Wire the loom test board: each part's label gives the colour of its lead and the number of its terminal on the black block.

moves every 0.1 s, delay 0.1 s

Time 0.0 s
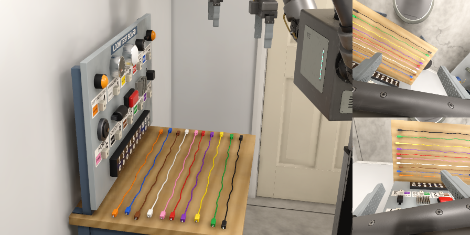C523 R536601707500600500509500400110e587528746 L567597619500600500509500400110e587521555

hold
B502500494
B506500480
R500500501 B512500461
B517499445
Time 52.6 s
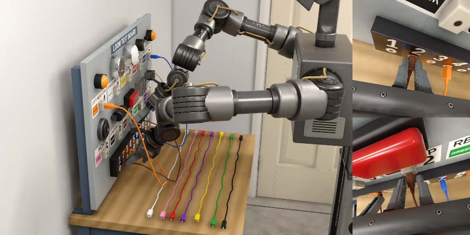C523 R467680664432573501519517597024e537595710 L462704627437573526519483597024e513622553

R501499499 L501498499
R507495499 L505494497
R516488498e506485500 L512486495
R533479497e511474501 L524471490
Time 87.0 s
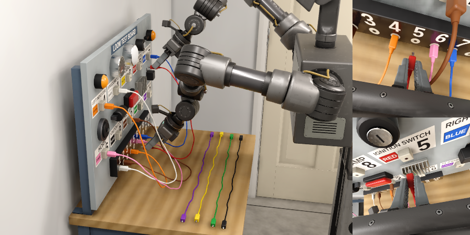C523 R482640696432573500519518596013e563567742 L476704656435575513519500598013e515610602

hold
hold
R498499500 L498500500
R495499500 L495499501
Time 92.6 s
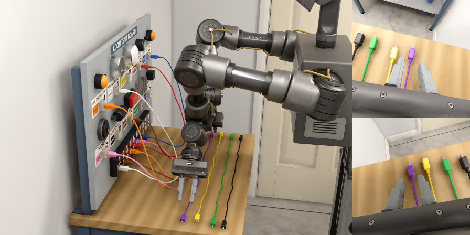C523 R538716721513574566598500480027e533613707 L510715583487574434402500520027e515611600

R500501501 L499502499
R501503504 L499504497
R503509509 L499510492
R503515514 L497516487e494516487
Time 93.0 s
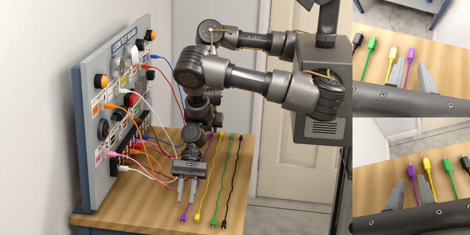C523 R538717723513574566598500480027e532614708 L510717582487574434402500520027e514612599

R504519516 L496519484e493520483
R503518515 L496518484e494519483
R503513511 L498513488e496515487
R501507506 L499507493
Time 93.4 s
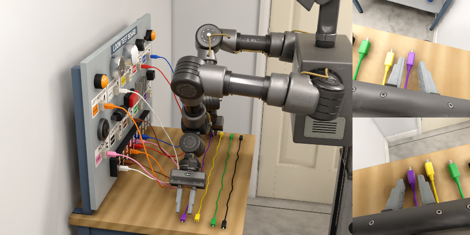C523 R539724728514574566598500480027e532620712 L508724576487574434402501520027e512620593

R501502502
L500501499
hold
R500501501500500500473 L500501500500500500473
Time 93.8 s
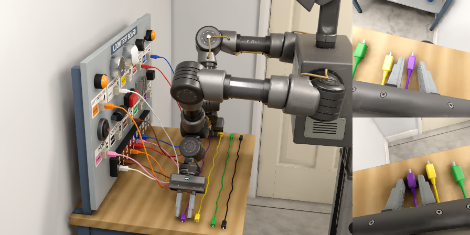C523 R540724729513574566598500480027e532620713 L508725575487574434402500520027e512620592

hold
hold
hold
hold
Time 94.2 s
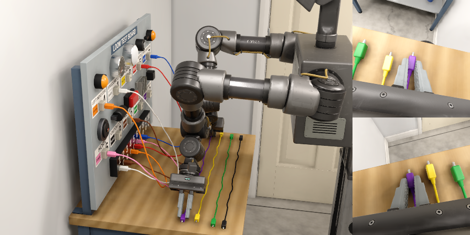C523 R540724729513574566598500481013e532620713 L508725575487574434402500520013e512620592

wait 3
R500496499 L500496501
R499489498 L501490503500501500500
R498480497498499501500 L502481509500505500500
R496474497495497502500 L504475518500511500500
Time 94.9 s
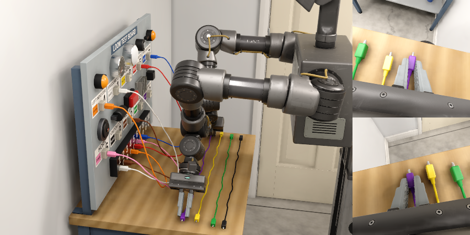C523 R539722729513574566598500481013e533616713 L508722576486574435402500521013e512617593

R494469499490490504500e510457521 L507473535500520500500
R491465502486481507500 L510473550500528500500e520473551
R491463503483475508500 L513474558499530500500e528471562
R492463504482472508500e534461568 L514475558499529500500e531473555
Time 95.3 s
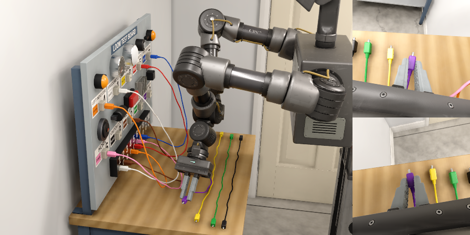C523 R536707729493585552600506503013e539597726 L511710594464574444416500554013e519606611

R492463503483471508500e545470580 L513476557500528500500e528477545
R493463502484470507500e556483588 L511477555501528500500e527478535
R495462501485469506500e567493589 L511476554501528500500
R497462501486468506500 L511476553500530500500e521481521
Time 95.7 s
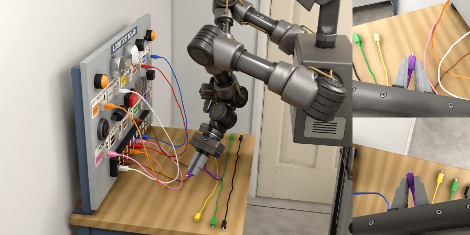C523 R533694729471592526591518536013e560589760 L516702614447574459439500579013e530597626

R497467502488468507500 L508478548500530500500e512489509
R494474501490467508500 L502483542500531500500
R481484502493468510500 L485490531501532500500e496489487
R468493505495468513500 L468496522501532500500
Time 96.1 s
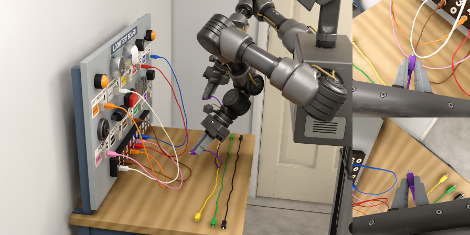C523 R530681730456589492561536570013e588597785 L517693634434574488483501599013e533592627

R454498509496469516500 L451500515501530500500
R445500512498473519500 L441501512501525500500
R439501513500483519500e502523506 L434501511501516500500
R439501512501493518500e485515497 L432500510501508500500
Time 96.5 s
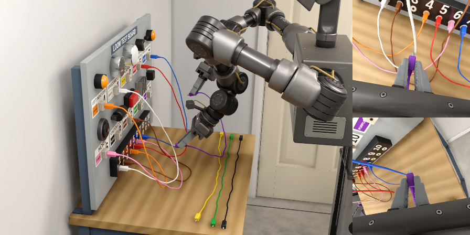C523 R510680734443577471523549584013e596610792 L495693640434575511517500599013e519594601

R443501506502501515500e475509492 L437506506e480527451
R452501499502505512500e471507490 L447513499e483534460
R467501490502505509500 L464520489e487532469
R481501482502503506500 L479523482
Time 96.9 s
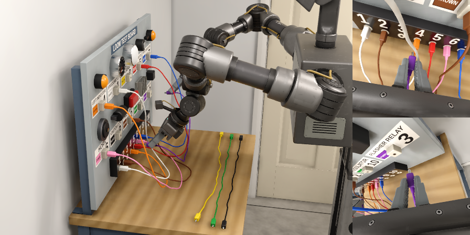C523 R492680736430567474517551585013e587613789 L476696642435575513519500598013e513604585

R493501482501502503500 L492521482
R497500487 L497514486500500501500e496515484
R499501494 L499507493e497512490
R500501497 Le499505494
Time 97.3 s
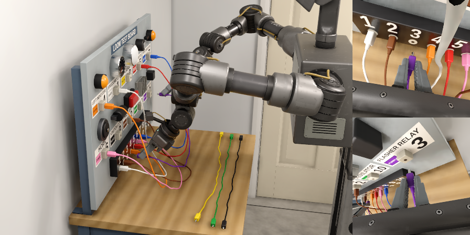C523 R488680730427564477517550585013e582613787 L472703635434574513520500598013e511611579

L500501500
hold
hold
R500500500
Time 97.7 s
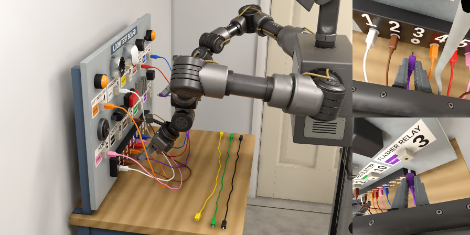C523 R488680729427564477517550585013e582613786 L472704635434574513520500598013e511611579

hold
hold
hold
hold
R499499499 L498499500
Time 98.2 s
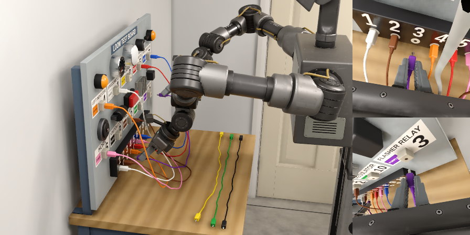C523 R488680730427564477517550585013e582613786 L472704635434574513520500598013e511611579

R496499500 L496499501
R490499501 L490499502
R485499502 L486499504
R482499503 L482500504
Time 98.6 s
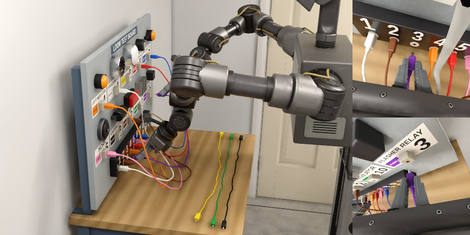C523 R485680730427564477517550585013e580613785 L468703636434574513519500598013e511612579

R481499504 L481500504
R482500504 L481500504
R482500503 L482499504
R481500503 L481499504
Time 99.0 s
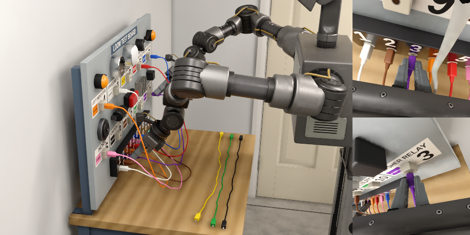C523 R480680731428565476517550585013e576613783 L464704637436576512520501598013e511613579

R484500503 L483499504501500502500
R488500502 L489499503
R493500501 L494499502
R498500500e504497502 L498499501
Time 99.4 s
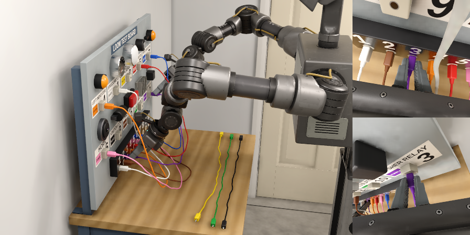C523 R480680731428566476517550585013e576613783 L463704637436576513520501598013e511613579

R502500499 L502499500
R502500499 L502499500
L502499499
hold
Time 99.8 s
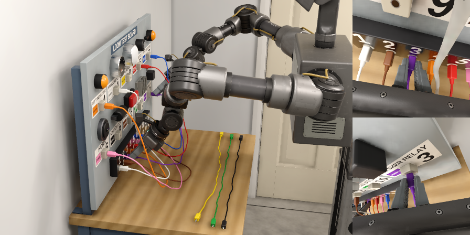C523 R480680731427564477517550585013e577613784 L463704637435574513520500598013e511613579

hold
L501499500 B500500500
hold
hold
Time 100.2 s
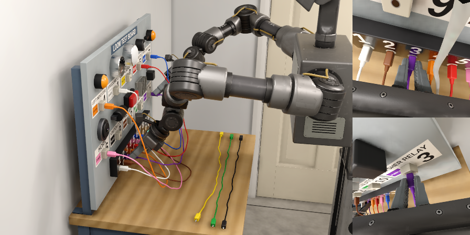C523 R480680731427564477517550585013e577613784 L463704637434574513520500598013e511613579

hold
R502499499500499500511 L501499500500500500511
hold
hold
R500499500
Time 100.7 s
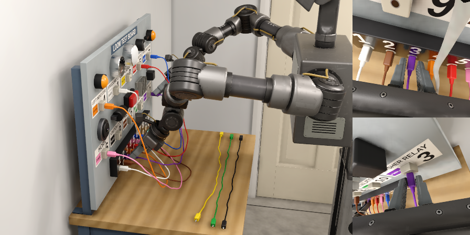C523 R480680731427564476517550585024e577613784 L464704637434574513520500598024e511613579

R502498500 L502498499
R509494501 L508492498
R522487503 L517482496
R539480504 L530468494
